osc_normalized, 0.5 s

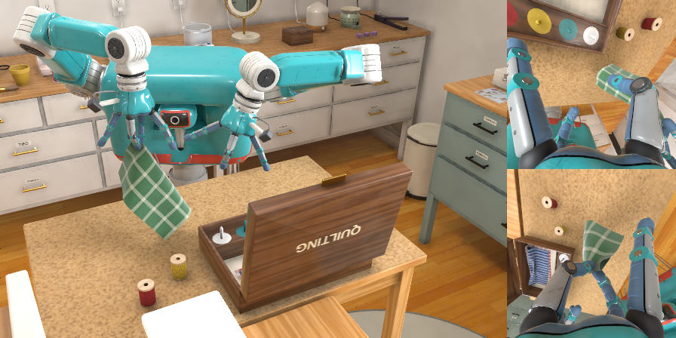R 476 -22 271, 10 1 -99, -99 6 -10, 0, tips 0 -3 121, 82 0 120, 0 10 120, -76 0 122. L 434 164 219, 8 -35 -93, 99 -4 10, 63, tips 0 38 123, 96 0 109, 0 -38 123, -97 0 108. Base. Camera 1482 256 794, -87 -2 -50, -3 100 0

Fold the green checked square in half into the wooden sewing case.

[-0.139, -0.057, 0.151, 0.000, 0.038, 0.028, 1.00, 0.000, 0.000, 0.000, 0.000, 0.000, 0.000, 0.000, 0.000, 0.000, 0.000, 0.000, 0.000, -0.195, -0.117, -0.088, -0.448, 0.054, 0.019, 0.03, 0.000, -0.006, 0.000, 0.000, 0.000, 0.000, 0.000, 0.007, 0.000, 0.000, 0.000, 0.000, 0.000, 0.000, 0.000]
